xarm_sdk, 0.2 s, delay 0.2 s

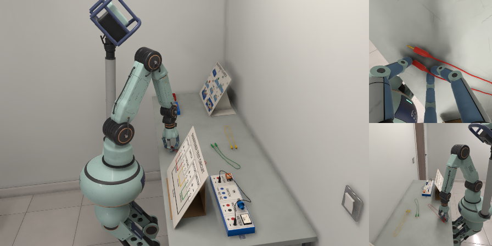R 240 190 17, 0 0 -100, 61 -80 0, 30, tips 0 -51 147, 8 5 147, -8 4 147. Base. Camera 150 -1453 1054, 9 88 -47, 99 -13 -4
arm.set_servo_cartesian([239.9, 189.6, 16.5, 180.0, -0.1, 37.3])
arm.set_gripper_position(178)
arm.move_thumb(0.0, -50.8, 147.2)
arm.move_index(7.8, 4.8, 147.1)
arm.move_middle(-7.6, 4.3, 146.6)
base.move(0.0, 0.0, 0.0)

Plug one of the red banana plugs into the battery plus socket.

arm.set_servo_cartesian([239.5, 190.3, 21.8, 180.9, 0.3, 37.2])
arm.set_gripper_position(166)
arm.move_thumb(0.0, -49.4, 146.1)
arm.move_index(7.1, 4.6, 146.9)
arm.move_middle(-7.0, 4.3, 146.5)
base.move(-0.1, -0.1, 0.0)
